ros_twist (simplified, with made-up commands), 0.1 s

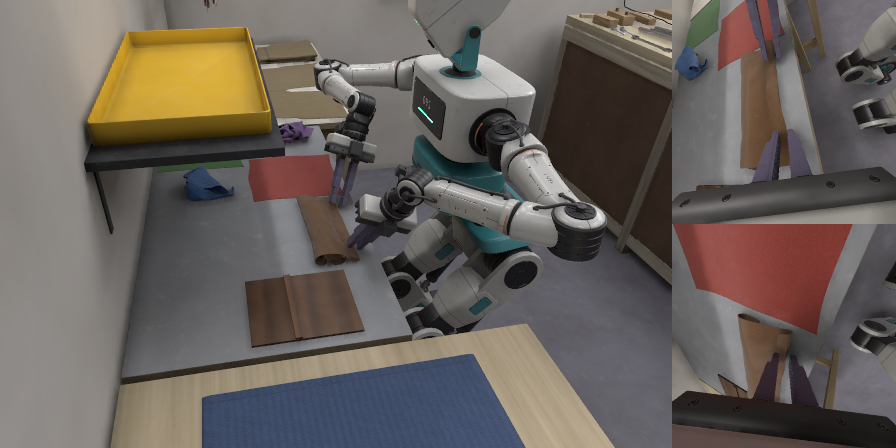R 375 14 22, 34 46 -82, -93 2 -37, 19. L 376 206 22, 32 -48 -82, -93 2 -38, 14. Base. Camera 657 1172 756, -19 -80 -56, -97 22 1

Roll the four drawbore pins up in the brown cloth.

right_twist: {linear: {x: -0.003, y: 0.000, z: 0.011}, angular: {x: 0.01, y: -0.03, z: -0.01}}
right_gripper: {position: 0.026}
left_twist: {linear: {x: -0.004, y: -0.003, z: 0.008}, angular: {x: 0.00, y: 0.00, z: 0.00}}
left_gripper: {position: 0.024}
cmd_vel: {linear: {x: 0.000, y: 0.000}, angular: {z: 0.00}}
